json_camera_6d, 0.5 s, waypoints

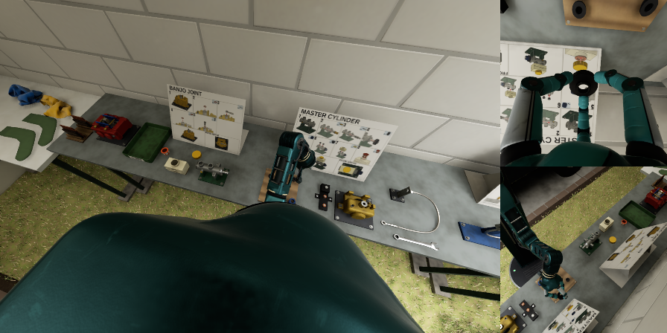R 221 -37 765, 14 -1 99, -77 -64 10, 40, tips 0 -28 152, 24 14 152, -26 15 152. Base. Camera 801, 0 -48 -87
{"arm": {"position": [0.221, -0.037, 0.765], "rotation": [-0.629, 0.772, 0.093, -0.765, -0.636, 0.101], "gripper": 0.040, "thumb": [0.000, -0.028, 0.152], "index": [0.024, 0.014, 0.152], "middle": [-0.026, 0.015, 0.152]}, "base": [0.000, 0.000, 0.000]}

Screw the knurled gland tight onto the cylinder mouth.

{"arm": {"position": [0.131, -0.021, 0.765], "rotation": [-0.501, 0.858, -0.118, -0.784, -0.507, -0.357], "gripper": 0.026, "thumb": [0.000, -0.014, 0.147], "index": [0.008, 0.006, 0.146], "middle": [-0.008, 0.009, 0.145]}, "base": [0.000, 0.000, 0.000]}
